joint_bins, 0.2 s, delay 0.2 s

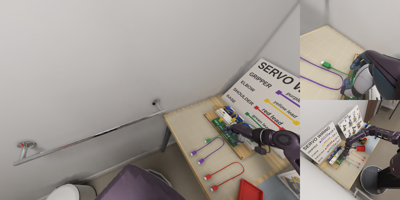R joints 58 42 -70 85 91 -54 -27, 513 -98 895, -14 8 -99, 49 87 1, 15, tips 14 20 90, 15 58 92, 5 36 63, -8 34 55, -18 33 50. Torso joints 716. Base. Camera 107 49 1431, 46 43 -78, 67 -74 0

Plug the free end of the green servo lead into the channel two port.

131 128 121 128 132 132 130 48 128 128 128 128 128 128 128 128 128 128 128 128 128 128 128 128 128 128 128
